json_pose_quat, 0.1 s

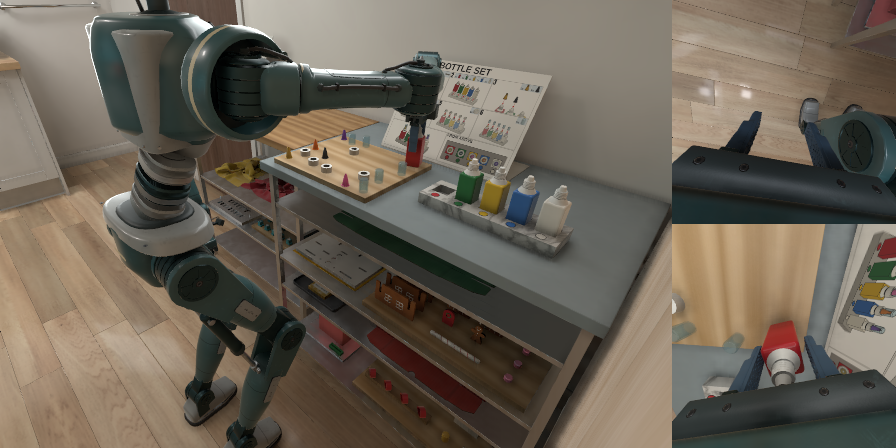R 583 -234 939, 0 0 -100, 95 31 0, 56. L 144 290 462, -1 0 -100, -1 -100 0, 61. Base. Camera -311 -790 1309, 61 59 -53, 70 -71 1
{"right": {"position": [0.583, -0.234, 0.939], "rotation": [0.000, 0.589, 0.808, -0.001], "gripper": 0.056}, "left": {"position": [0.144, 0.290, 0.462], "rotation": [0.002, 1.000, -0.004, -0.006], "gripper": 0.061}, "base": [0.000, 0.000, 0.000]}

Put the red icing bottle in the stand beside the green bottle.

{"right": {"gripper": 0.035}}
